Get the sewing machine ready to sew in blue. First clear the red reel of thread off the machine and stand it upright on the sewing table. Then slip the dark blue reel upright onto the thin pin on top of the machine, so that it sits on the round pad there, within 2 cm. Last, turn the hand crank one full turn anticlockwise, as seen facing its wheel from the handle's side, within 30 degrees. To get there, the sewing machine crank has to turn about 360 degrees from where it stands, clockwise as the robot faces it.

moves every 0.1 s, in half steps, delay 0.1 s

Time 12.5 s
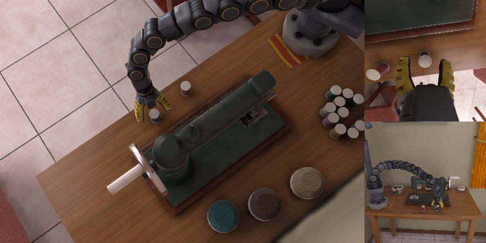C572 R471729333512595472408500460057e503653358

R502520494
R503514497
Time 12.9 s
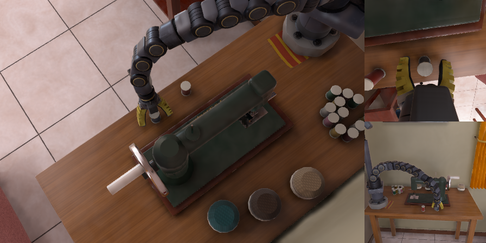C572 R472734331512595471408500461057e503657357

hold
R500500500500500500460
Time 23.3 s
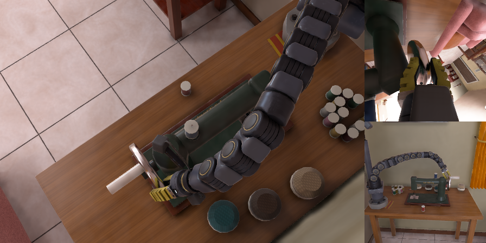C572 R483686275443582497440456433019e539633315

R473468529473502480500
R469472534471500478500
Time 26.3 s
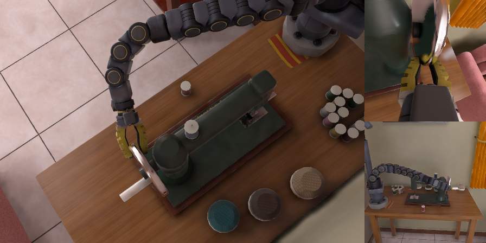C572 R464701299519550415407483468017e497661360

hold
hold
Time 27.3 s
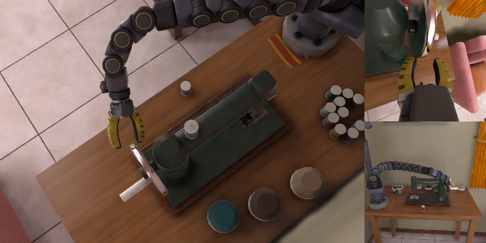C572 R461690304505569427410471466036e502648357

R513440482528504526500
R520442470529502527500
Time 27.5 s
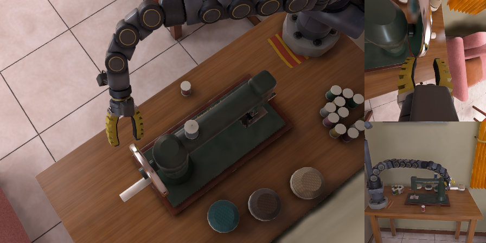C572 R462684303498576435413467464036e506641354

R527450465531502526500
R532458459531502526500
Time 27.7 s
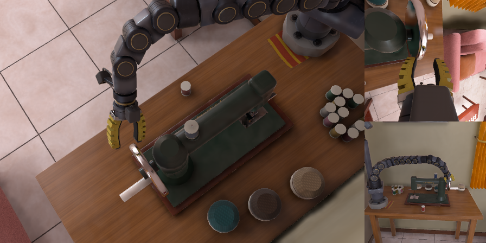C572 R464678299490582444416463460036e512634349

R534468456528502526500
R540478450528502526500
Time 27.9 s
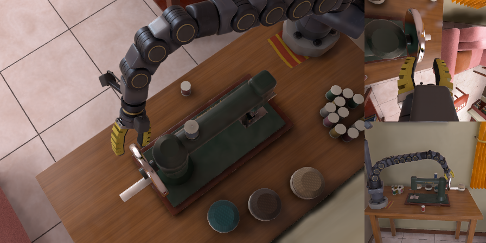C572 R468674295482586453420459456036e518630343

R539486447529502527500
R541498445529502527500
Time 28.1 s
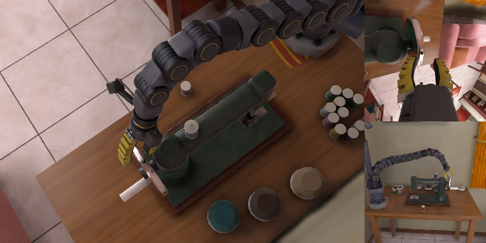C572 R472671289473589462424456452036e525630335

R541504445528500526500
R541518445528500526500
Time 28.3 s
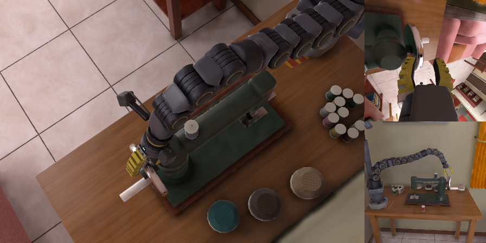C572 R476671284464589472428455448036e532634327

R537532453528500526500
R528542463526500525500e542552449
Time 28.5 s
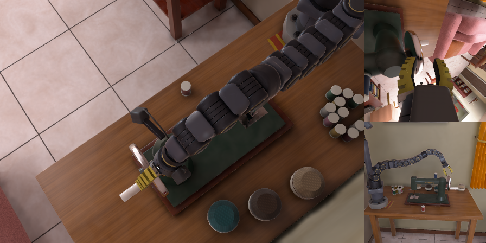C572 R480674278455588482432453443036e537641319

R518546476525500523500e539540462
R508550491521500518500e532532474
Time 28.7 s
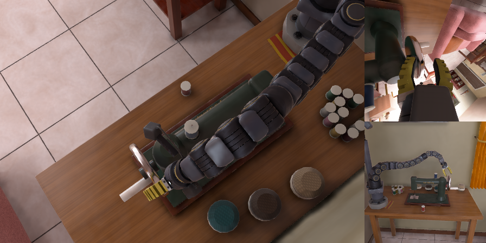C572 R483678274448585490437453438036e541647313

R497544503516500516500e522524490
R492528509508498509500e513518497
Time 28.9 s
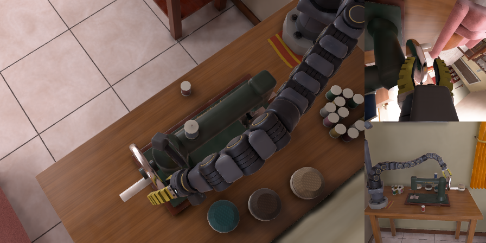C572 R483684274442582496440454435036e545650310

R494516508505498504500
hold
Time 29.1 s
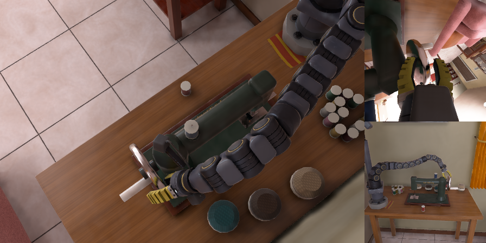C572 R482686275440580498442454433036e546652310

R499502502
R499500502500500500464
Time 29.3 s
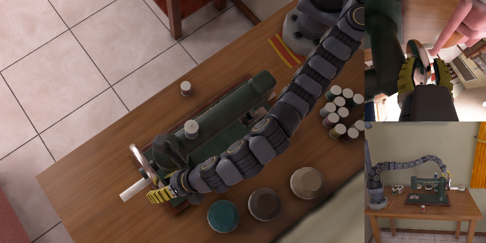C572 R482687275440580498442454433036e546653310

hold
hold
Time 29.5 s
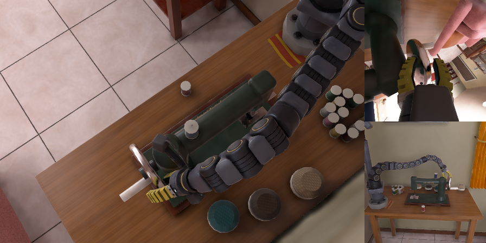C572 R482687275440580498442455432028e546653310

hold
hold
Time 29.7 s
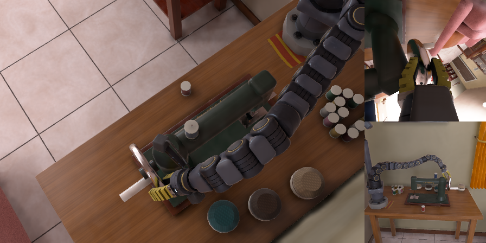C572 R482686275440580499442455432022e546653310

R497498500496500499500
R495494503491500495500
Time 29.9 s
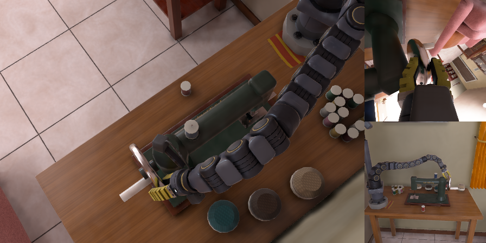C572 R482686275440580499441456432021e546652310

R488484511485502490500
R485476518479502485500
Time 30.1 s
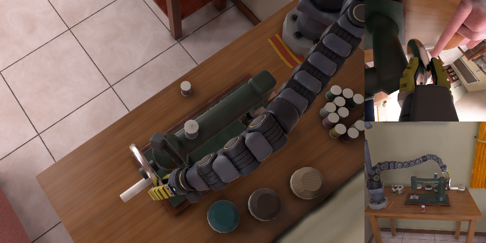C572 R482686275443582496440455434020e545651311

R477470528474502481500
R473474532473502480500
